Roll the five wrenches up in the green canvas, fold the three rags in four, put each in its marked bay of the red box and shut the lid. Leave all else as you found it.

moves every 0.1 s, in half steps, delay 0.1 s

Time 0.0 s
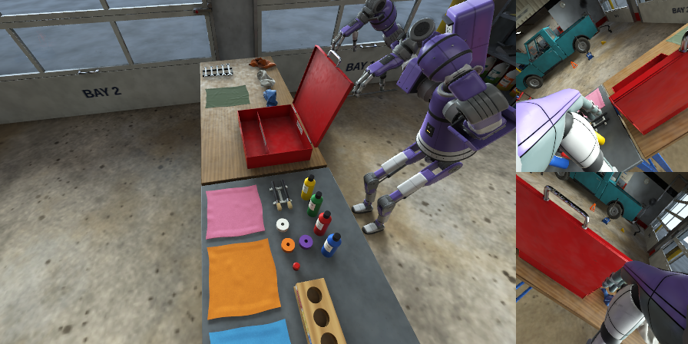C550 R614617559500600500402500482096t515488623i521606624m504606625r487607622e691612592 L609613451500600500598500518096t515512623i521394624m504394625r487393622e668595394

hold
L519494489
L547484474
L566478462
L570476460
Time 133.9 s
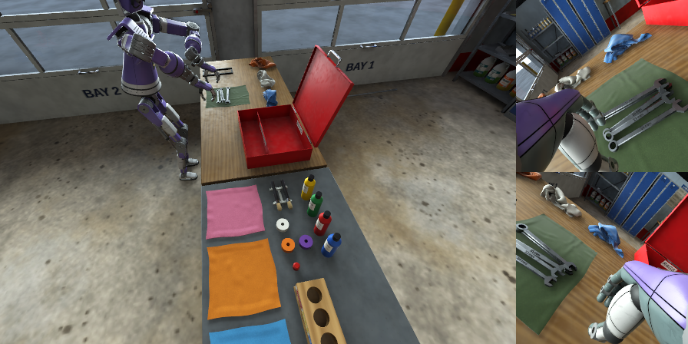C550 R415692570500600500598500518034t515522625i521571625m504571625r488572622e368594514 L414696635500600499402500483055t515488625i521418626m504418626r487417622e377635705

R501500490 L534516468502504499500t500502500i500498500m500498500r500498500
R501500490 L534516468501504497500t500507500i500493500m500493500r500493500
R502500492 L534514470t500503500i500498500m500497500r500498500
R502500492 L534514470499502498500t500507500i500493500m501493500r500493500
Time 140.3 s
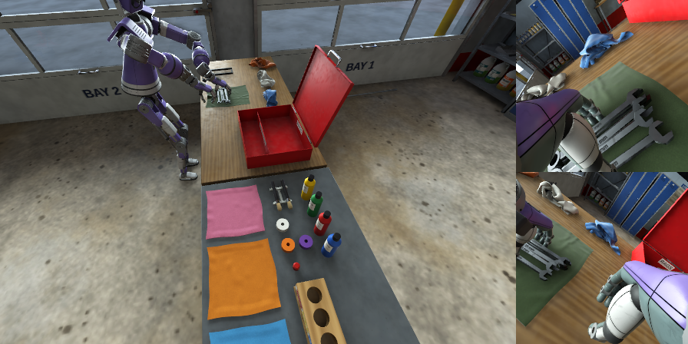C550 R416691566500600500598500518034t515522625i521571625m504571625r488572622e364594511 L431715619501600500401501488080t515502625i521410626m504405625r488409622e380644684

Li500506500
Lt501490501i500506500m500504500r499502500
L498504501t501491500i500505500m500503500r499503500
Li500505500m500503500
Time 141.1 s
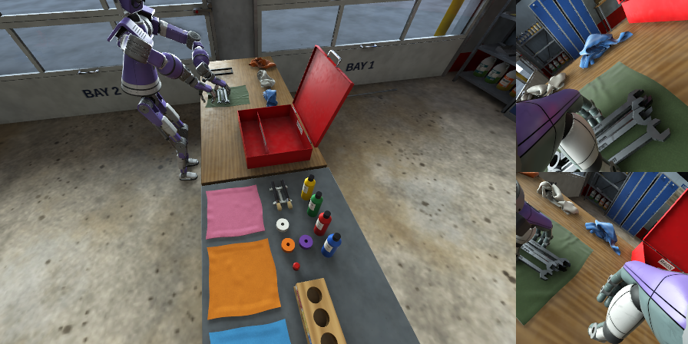C550 R416691566500600500598500518034t515522625i521571625m504571625r488572622e364594511 L431714619501600500401501488068t515496625i521413626m504411625r487414622e380644684

Li500498500
hold
Li500501500
hold
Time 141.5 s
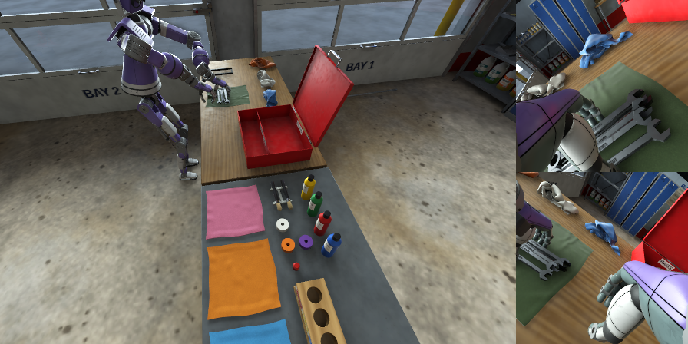C550 R416691566500600500598500518034t515522625i521571625m504571625r488572622e364594511 L431714619501600500401501488072t515497624i521409626m504410625r487410622e380644684

hold
Lt500498500m500501500
Lt500497500r500501500
Lt500492500i500503500m500502500r500503500
Lt501488500i500506500m500503500r500505500
Lt500492500i500504500r500505500
Lt500502500i500502500m500501500r500501500
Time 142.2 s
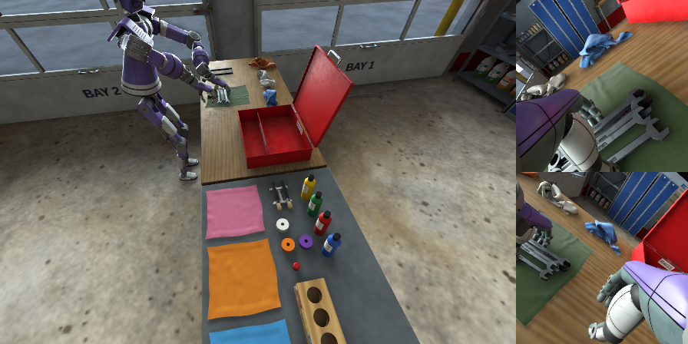C550 R416691566500600500598500518034t515522625i521571625m504571625r488572622e364594511 L431714619501600500401501488064t515491624i521412626m504412625r487412622e380644684

Lt500501500i500499500m500501500r500501500
Lt500497500i500501500r500503500
Lt500491500i500503500m500502500
Lt501487499i500506500m500503500
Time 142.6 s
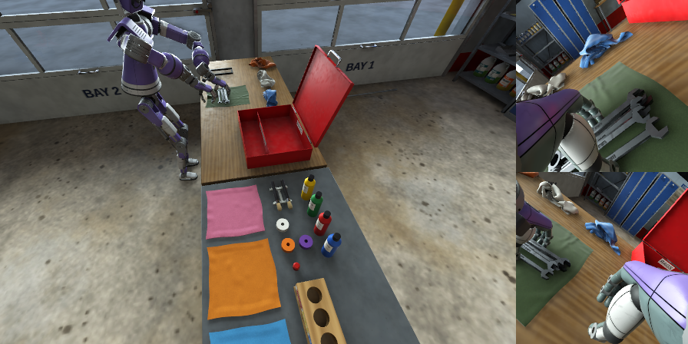C550 R416691566500600500598500518034t515522625i521571625m504571625r488572622e364594511 L431714619501600500401501488062t515491624i521412626m504414625r487415622e380644684

Lt501485499i500508500m500504500
Lt500503500i500503500m500502500r500500499
L500502500t499502500i500500499m500501500r500501500
Lt499505500i500503500m500503500r500501500
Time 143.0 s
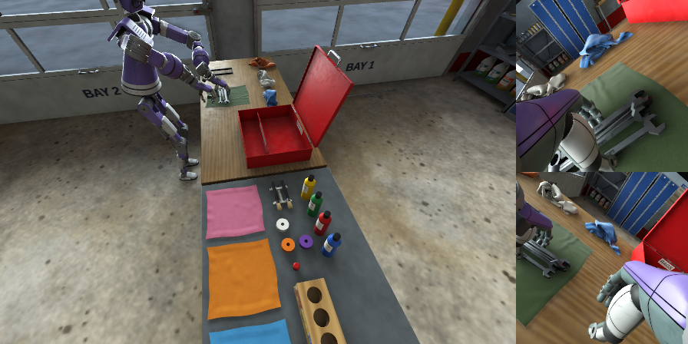C550 R416691566500600500598500518034t515522625i521571625m504571625r488572622e364594511 L431714619501600500401501488051t516483624i521416626m504417625r487417622e380644684

Li500504500
Lt500501500i500501500m499500500r500503500
Lt500495500i500502500m500501500r500505500
Lt501489499i500505500m500503499
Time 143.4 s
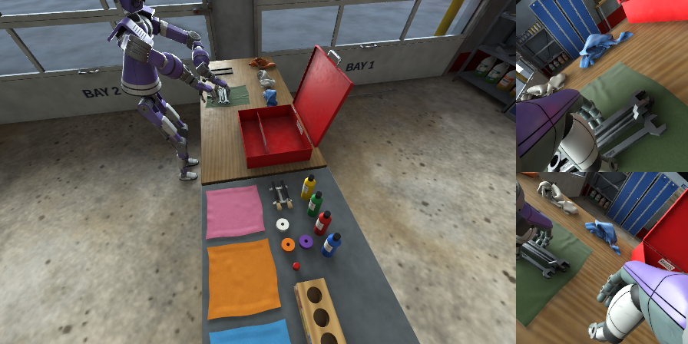C550 R416691566500600500598500518034t515522625i521571625m504571625r488572622e364594511 L431714619501600500401501488054t515487624i521417625m504418625r487419622e380644684

Lt501485498i500508499m500504499
Lt501486498i500509499m500505499r500502499
Lt501486498r500502499
Lt501491499i500507500m500504500r500502500
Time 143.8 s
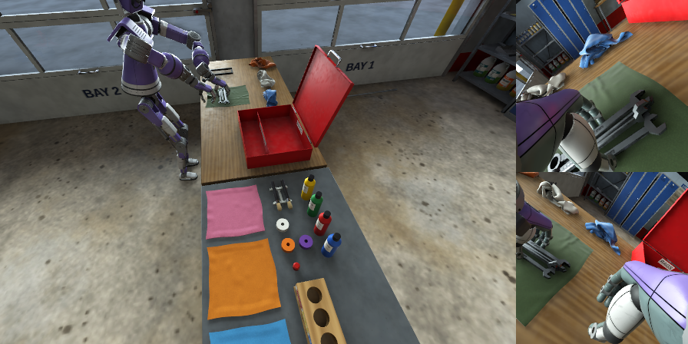C550 R416691566500600500598500518034t515522625i521571625m504571625r488572622e364594511 L431714619501600500401501488048t515483624i521418625m504419625r487422622e380644684

Lt500494500i500505500m500503500r500501500
hold
hold
L500500500t500492499i500506500
Lt501491499i500507500
Lt500492499i500506500
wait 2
Lt500493499i500505499
Lt500496500i500504500m500502500r500499500
Lt500501500i500502500m500501500r500497500
Lt500504500i500501500m500499500r500495500
Lt500506500i500499500m500498500r500495500
hold
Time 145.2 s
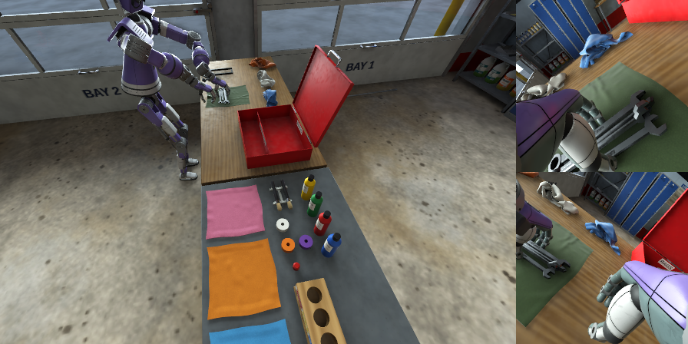C550 R416691566500600500598500518034t515522625i521571625m504571625r488572622e364594511 L431714619501600500401501488051t515485625i521418626m504419626r487420621e380644684

L500498500499500498500t500505500i500498500m500497500r500497500
L500496500t500504500
L498486501500498500500t500502500m500499500
L497474502501496502500
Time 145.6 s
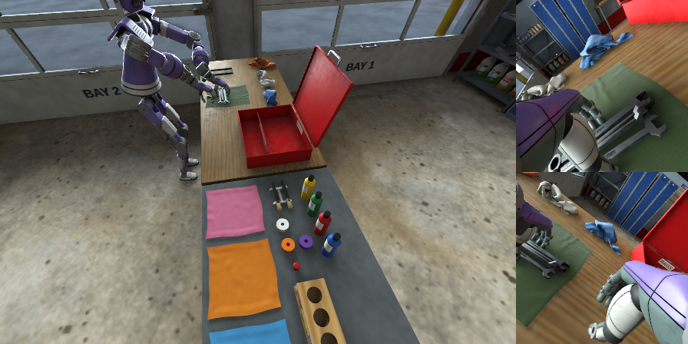C550 R416691566500600500598500518034t515522625i521571625m504571625r488572622e364594511 L431714619501600500401501488059t515490625i521416626m504416626r487416621e380644685

L495470503501494502500
L496470505500494500500t500499500
L496468505498496501500
L496472505499496503500
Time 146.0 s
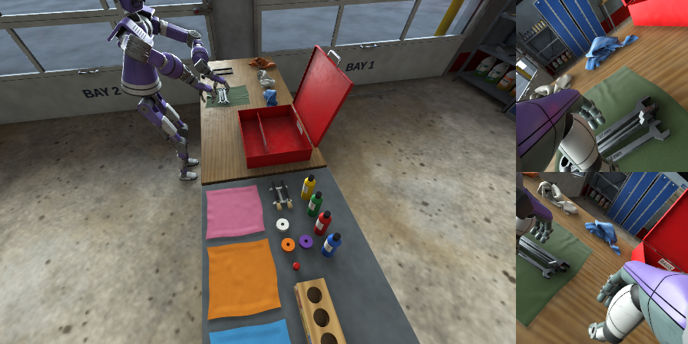C550 R416691566500600500598500518034t515522625i521571625m504571625r488572622e364594511 L430708620501600500401501485060t515491625i521416626m504416626r487415621e381641686

L498484501
hold
hold
hold
